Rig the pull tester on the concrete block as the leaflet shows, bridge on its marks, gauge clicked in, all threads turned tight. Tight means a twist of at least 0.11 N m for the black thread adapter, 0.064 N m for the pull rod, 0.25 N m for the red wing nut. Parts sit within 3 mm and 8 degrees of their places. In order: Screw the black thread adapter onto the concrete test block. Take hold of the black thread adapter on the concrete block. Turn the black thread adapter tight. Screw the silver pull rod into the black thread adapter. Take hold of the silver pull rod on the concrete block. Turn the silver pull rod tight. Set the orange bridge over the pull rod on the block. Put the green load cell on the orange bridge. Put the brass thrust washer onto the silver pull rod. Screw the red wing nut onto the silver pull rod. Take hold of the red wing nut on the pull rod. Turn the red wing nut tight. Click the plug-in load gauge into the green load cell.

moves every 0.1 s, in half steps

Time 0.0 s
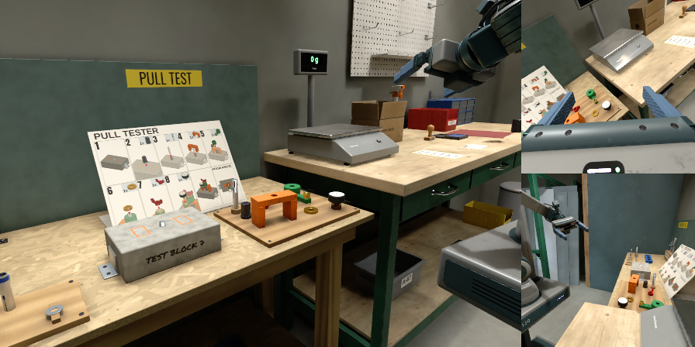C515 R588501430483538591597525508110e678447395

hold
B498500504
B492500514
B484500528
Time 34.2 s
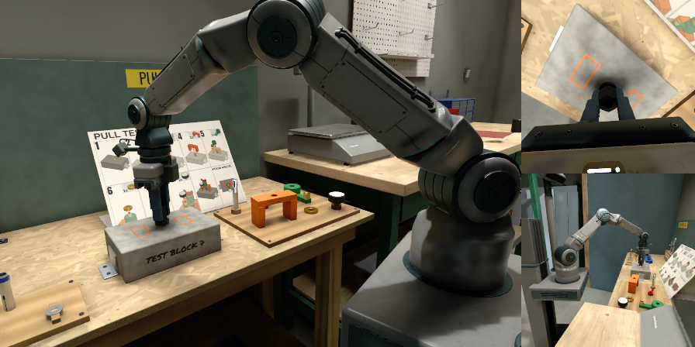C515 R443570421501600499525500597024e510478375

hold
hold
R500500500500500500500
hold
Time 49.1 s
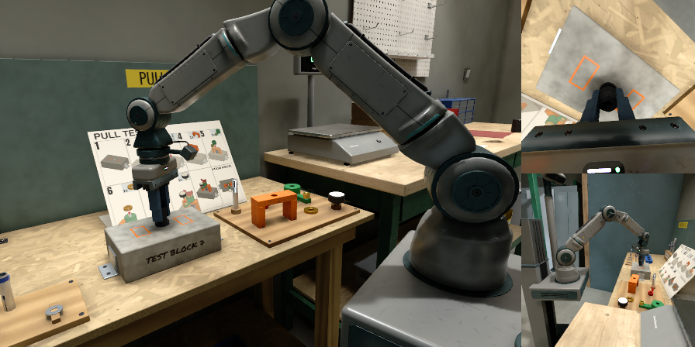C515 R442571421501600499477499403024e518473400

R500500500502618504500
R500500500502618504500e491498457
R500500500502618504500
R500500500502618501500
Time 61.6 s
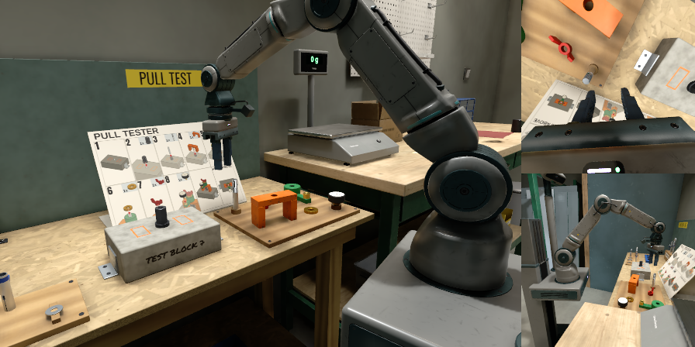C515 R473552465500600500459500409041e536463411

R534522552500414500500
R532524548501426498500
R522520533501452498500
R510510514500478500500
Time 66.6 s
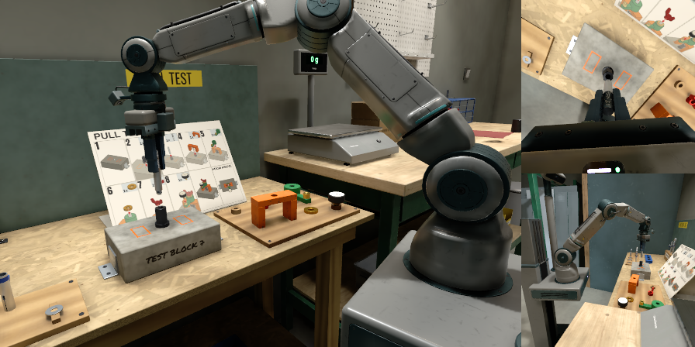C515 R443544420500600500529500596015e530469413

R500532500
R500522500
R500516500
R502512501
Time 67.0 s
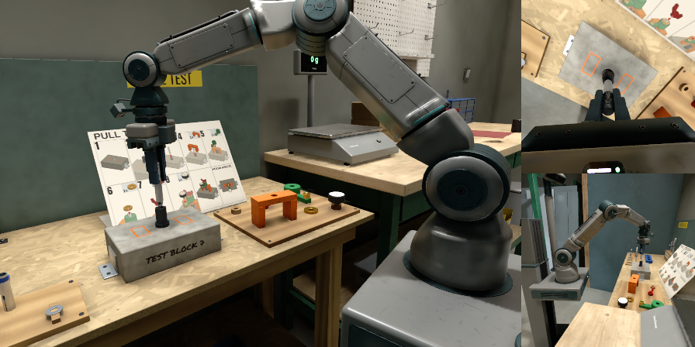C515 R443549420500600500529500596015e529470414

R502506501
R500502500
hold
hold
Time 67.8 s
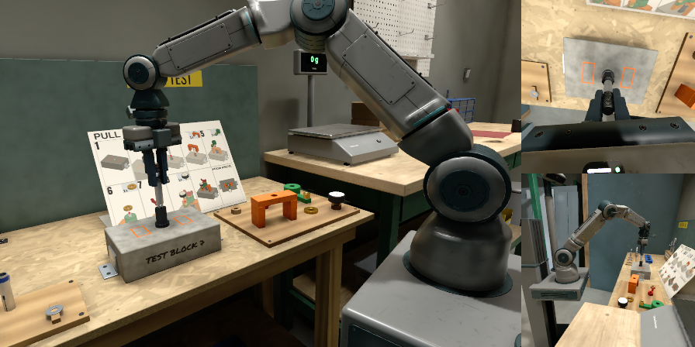C515 R443550420500600500573500569015e528469410

R501498498502618501500
R501498498501620503500
R503498499501620503500
R503498499501618503500
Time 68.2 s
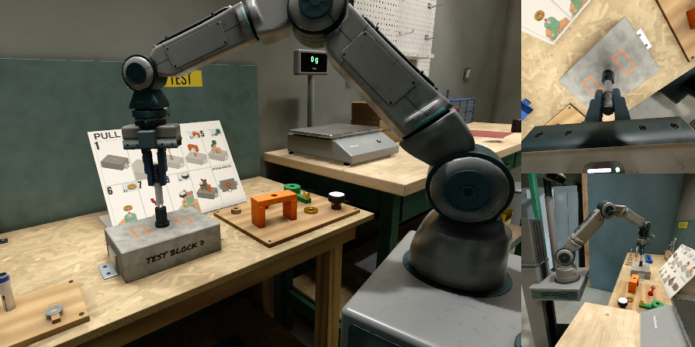C515 R442551420500600500600500502015e526468405

R503498499501618503500
R503498499501618503500
R503498499501620503500
R503498499501620503500
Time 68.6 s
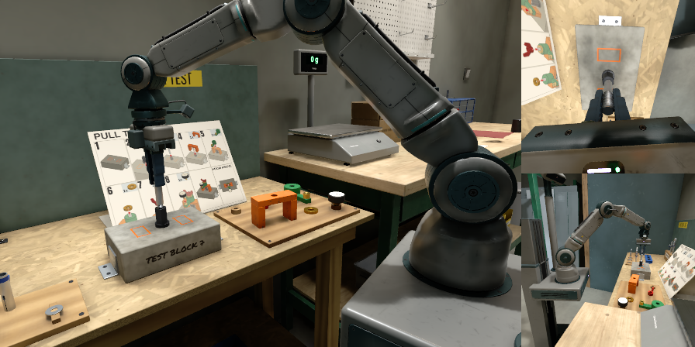C515 R442551420501600500569499427015e524467400

R504498498501618503500
R504498498501618503500
R504498498501618503500
R504498498502620504500
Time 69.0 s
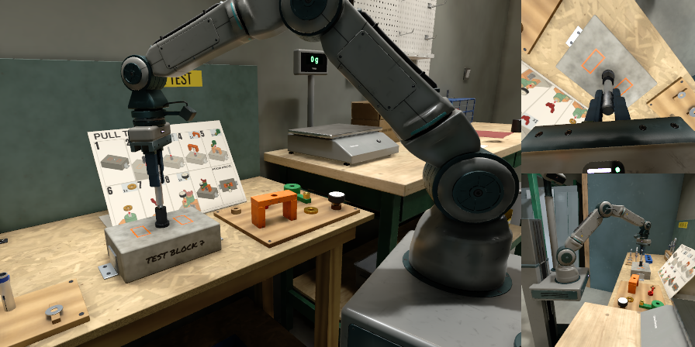C515 R442551421501600499482499402015e523467395

R504498498502620504500e494496464
R504498498501618503500
R505498496502618501500
R505498496502618501500
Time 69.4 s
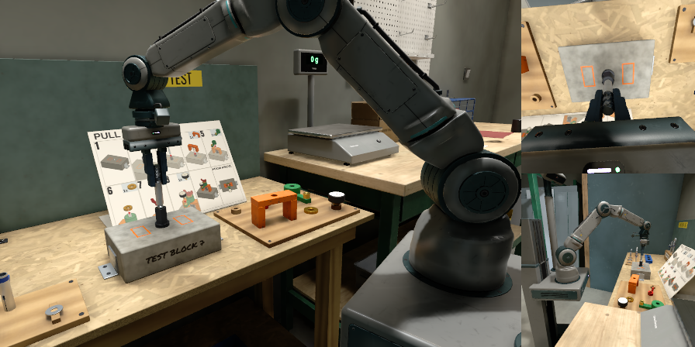C515 R442551421500600500420500439015e521467389

R505498496501618503500
R505498496501618503500
R505498496501620503500
R503498495499620502500
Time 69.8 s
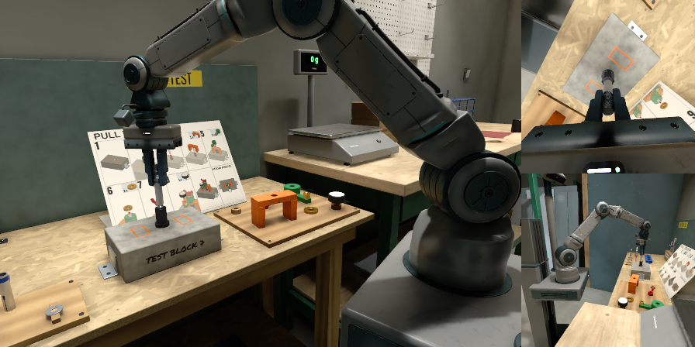C515 R442551421500600500404500529015e519468384

R503498495501618503500
R503498495501618503500
R503498495501618503500
R503498495501618503500
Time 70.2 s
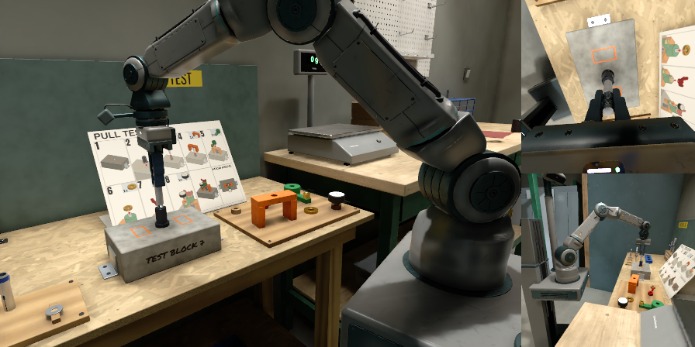C515 R443551421501600500457500590015e517470379

R503498495501618503500
R503498495501612503500e489512465
R502498497501572503500
R502496497502530501500
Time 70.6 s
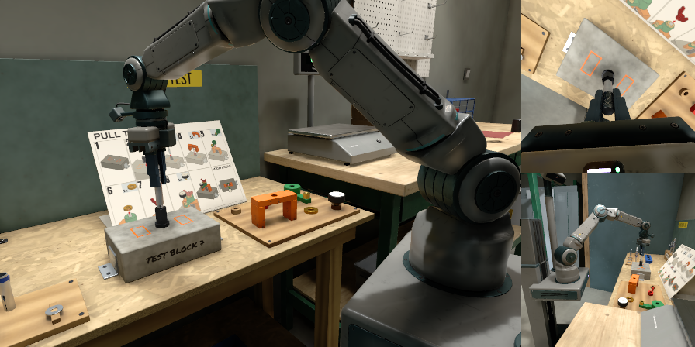C515 R443551421501600500524500597015e515472374

hold
hold
R501498498500500500500
hold
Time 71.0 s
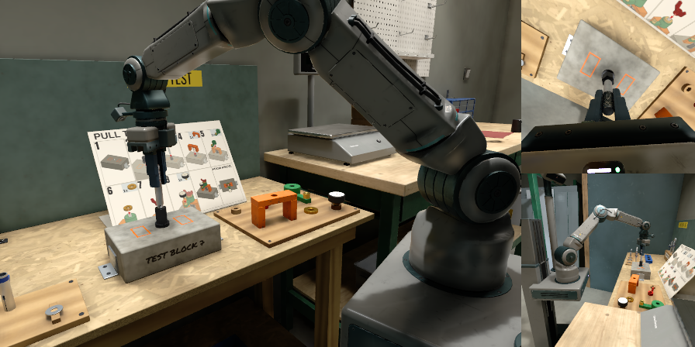C515 R443551421501600500530500595015e514473374

hold
hold
R500498500500500500500
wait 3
R501498498500500500513
hold
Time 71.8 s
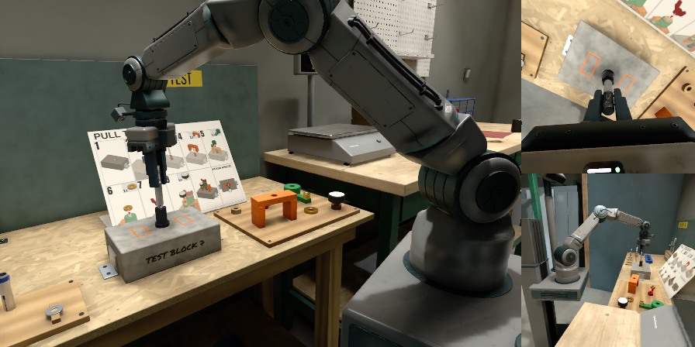C515 R443551421501600499531500595028e514473374

R502500501
R502502501502468501500
R501500498502422501500
R502498497502392501500
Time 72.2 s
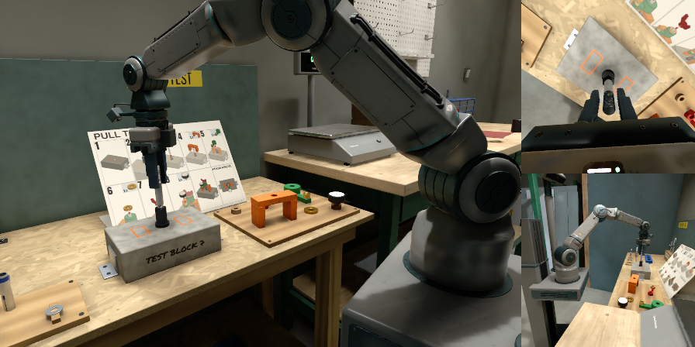C515 R443551421500600500516500599028e516472375

R500498500500384500500
R500500500501382498500
R500498500501382498500
R500498500501382498500
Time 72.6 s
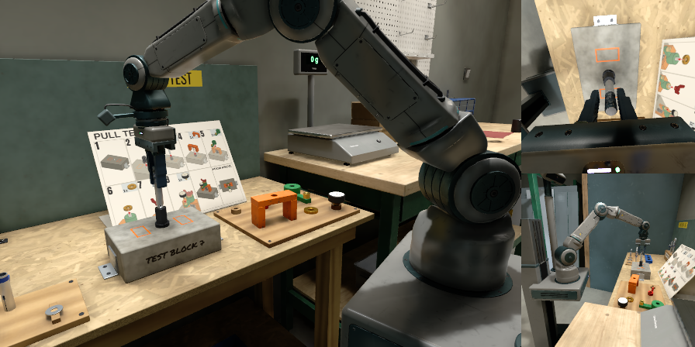C515 R443551420500600501431500572028e518469380

R499500502500382500500
R499500502500382500500
R502500501501382498500
R502500501501382498500
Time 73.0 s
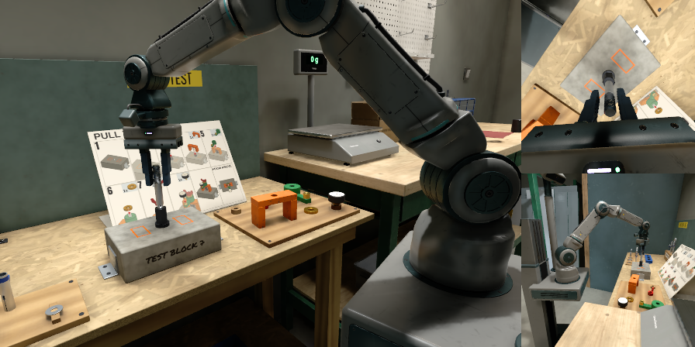C515 R443551420500600500400500497028e521467386

R500500500501382498500
R500498500501382498500
R500498500501382498500
R500500500501382498500
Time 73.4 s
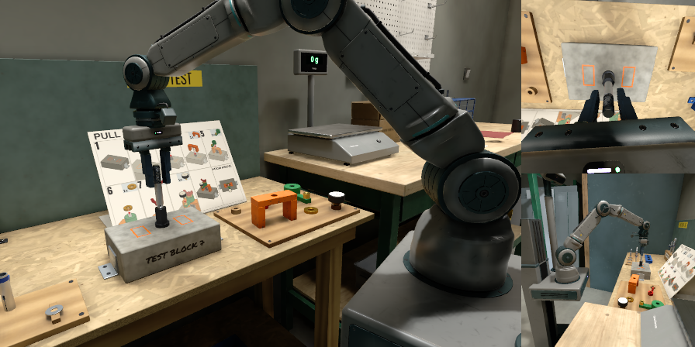C515 R443551420500600500435500424028e523466391

R500500500501382498500
R500500500501382498500
R500500500501382498500
R499502502501382498500
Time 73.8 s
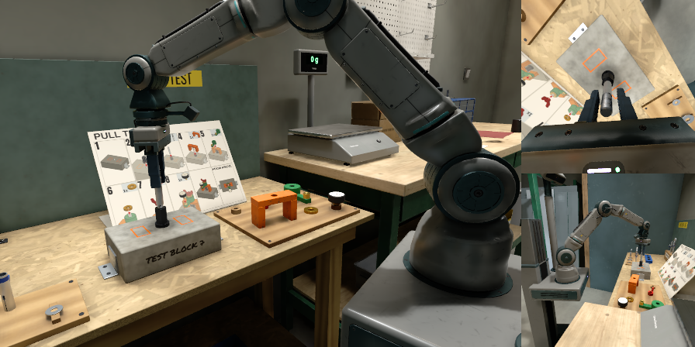C515 R443551420500600500513500401028e524466397

R500502500501382498500
R500500500501382498500
R502498501501382498500e505502519
R502500501501382498500
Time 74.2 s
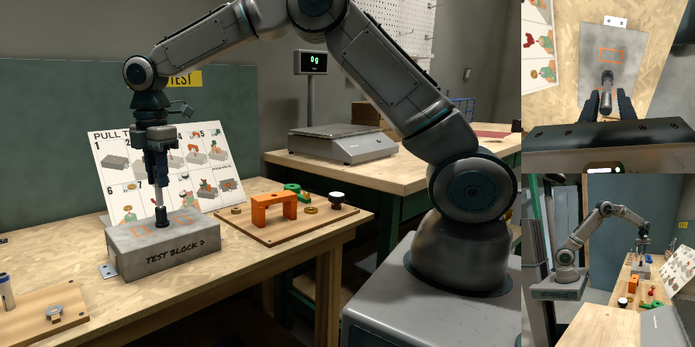C515 R443551420500600500583500444028e526467402

R500500500501382498500
R500500500501382498500
R499500502501382498500
R500500500499382497500
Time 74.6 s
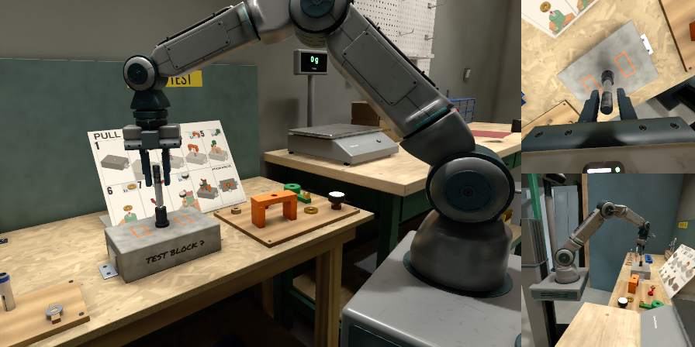C515 R443551420500600501597500524028e527468407

R500500500499382497500
R500500500501382498500
R500500500501384498500
R500502500501412498500
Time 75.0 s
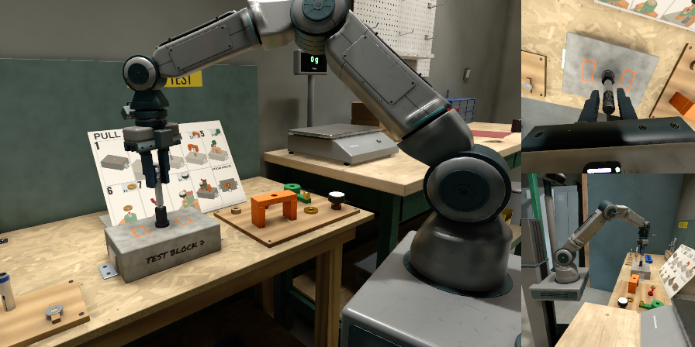C515 R443551420500600500547499588028e528470412

R500502500500456500500
hold
R500498500
R499498502500500500472
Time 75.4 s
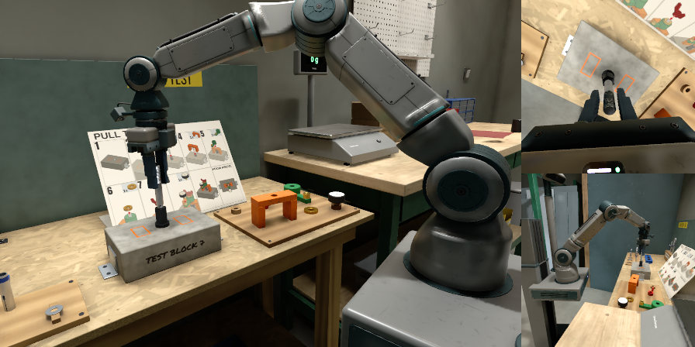C515 R443551420500600500529500596028e528470414

hold
hold
R501500498
hold
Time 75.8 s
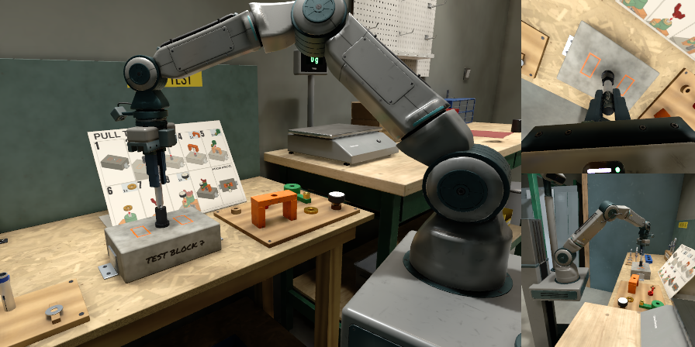C515 R442551420500600500529500596015e528470414

R501500498500530500500
R501500498500576500500
R501500498500606500500
R501500498500616500500
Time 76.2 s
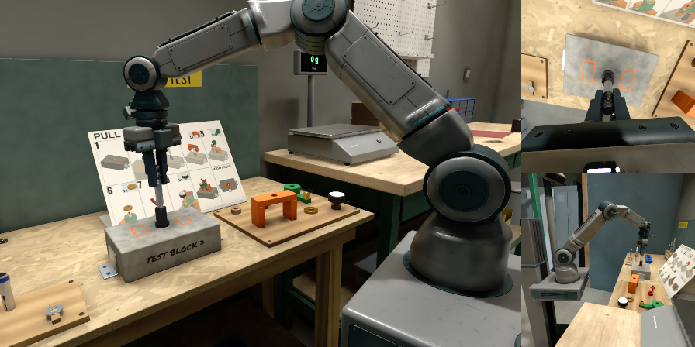C515 R442551420500600500559500581015e528469411

R503500499500618500500
R502500501499620502500
R503500499499620502500
R503500499501618503500
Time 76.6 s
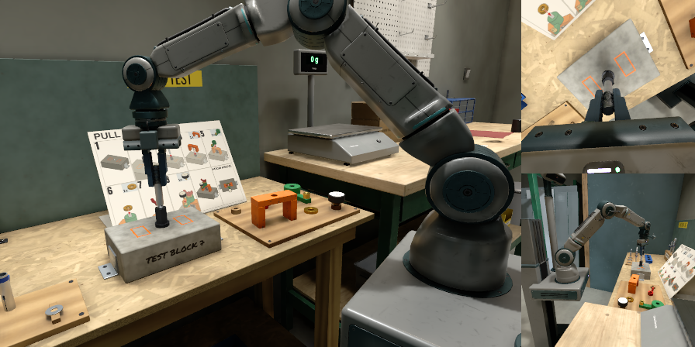C515 R442551420500600500600500500015e526468406

R503500499501618503500
R503500499501618503500
R503500499501620503500
R503500499501620503500
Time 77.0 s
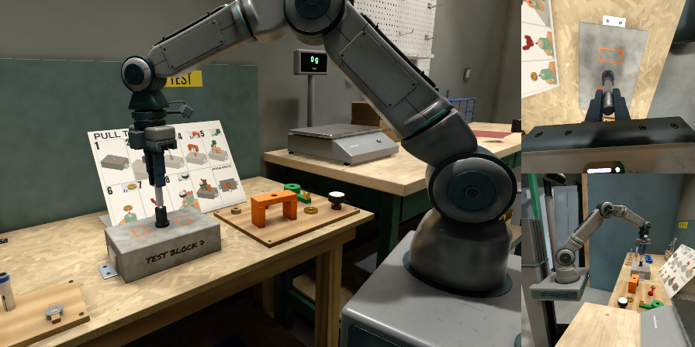C515 R442551420501600500567499426015e525467401

R503500499501618503500
R503500499501618503500
R506500499502618504500e496494465
R504500498502620504500
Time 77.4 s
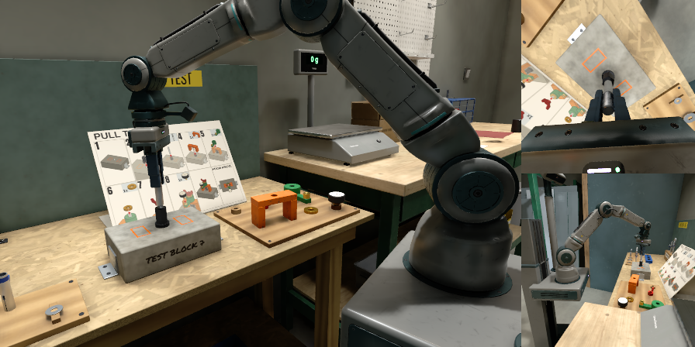C515 R442551421501600499500499400015e523467395

R504500498502620504500
R504500498501618503500
R504500498502618501500
R504500498502618501500
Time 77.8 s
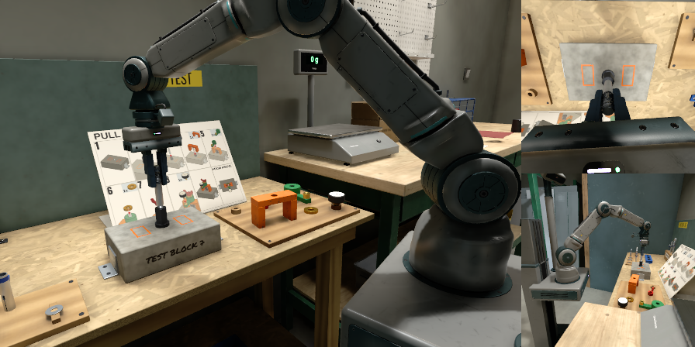C515 R442551421500600499426500433015e521468390

R504500498501618503500
R504500498501618503500
R504500498502620501500
R502500497502620501500
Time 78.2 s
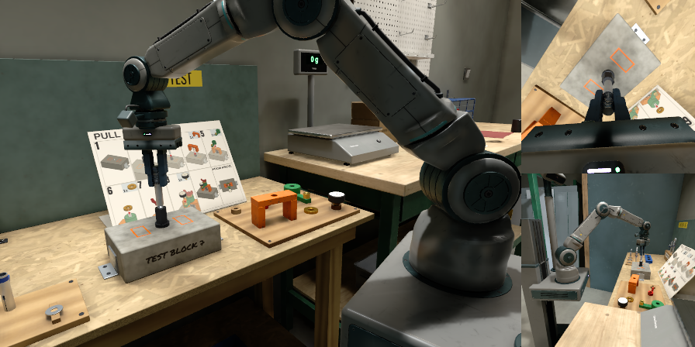C515 R442551421500600500401500510015e519468385

R502500497501618503500
R502500497501618503500
R502500497501618503500e489508465
R502500497501618503500
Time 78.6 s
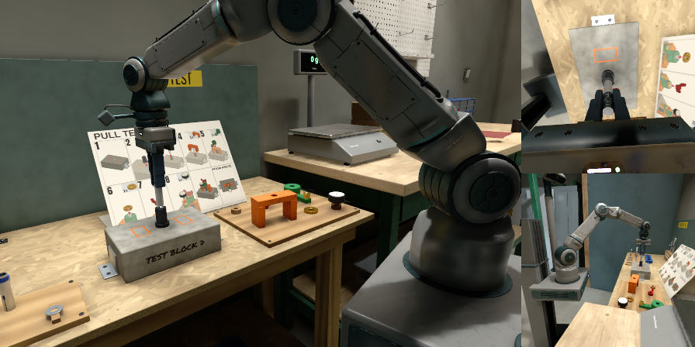C515 R442551421501600500450501587015e517470379

R502500497501618503500
R501500498501618503500
R501500498501590503500
R501500498502546501500
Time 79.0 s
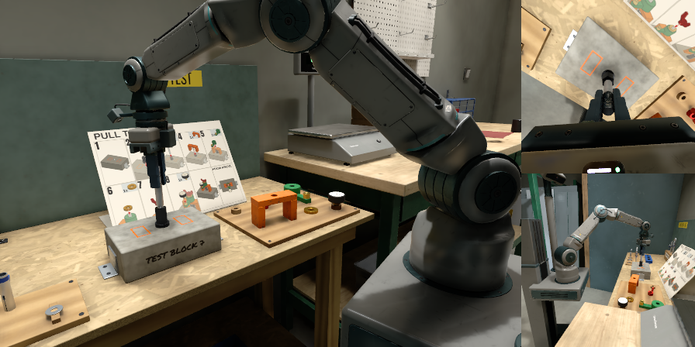C515 R442552421501600500524500597015e515473374

hold
hold
R500500500500500500500
hold
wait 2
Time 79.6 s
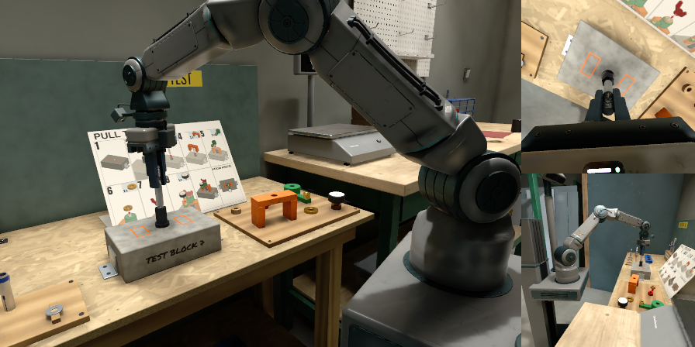C515 R442552421501600499530500595015e514473374

hold
R501500498500500500513
hold
hold
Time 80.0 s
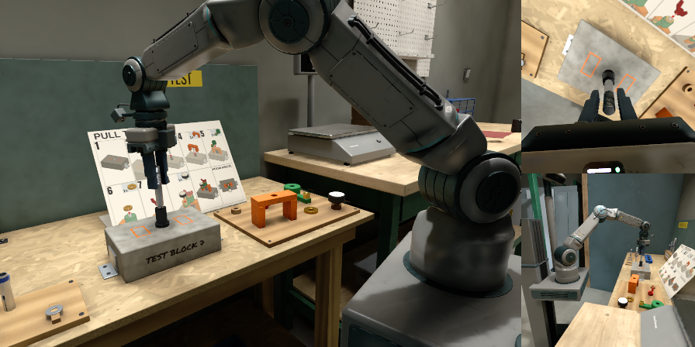C515 R442552420501600499530500595028e514473374

hold
R501500503502478501500
R500500500502434501500
R501498498502398501500
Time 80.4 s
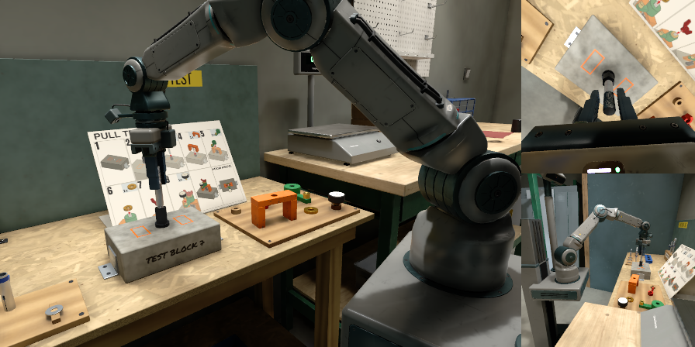C515 R442552421500600500511500599028e515472375

R500498500500384500500
R500498500500382500500
R500500500501382498500
R500500500501382498500
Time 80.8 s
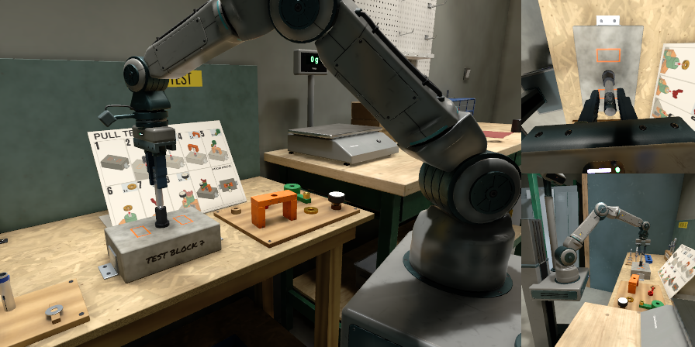C515 R443552420500600500427500568028e518469380

R500500500501382498500
R501500503500382500500
R502498501500382500500
R502498501501382498500
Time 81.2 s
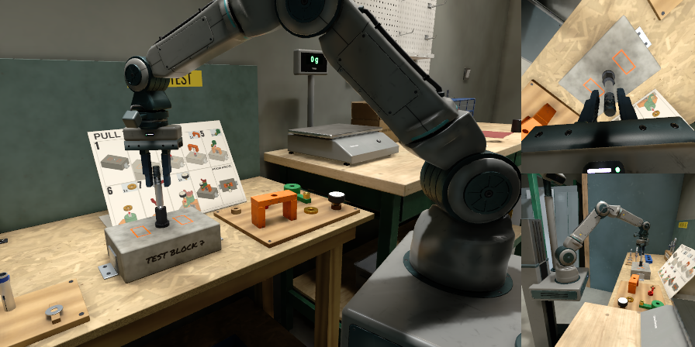C515 R443551420500600500400500491028e521467386

R500500500501382498500
R500500500501382498500
R500500500501382498500
R500500500501382498500
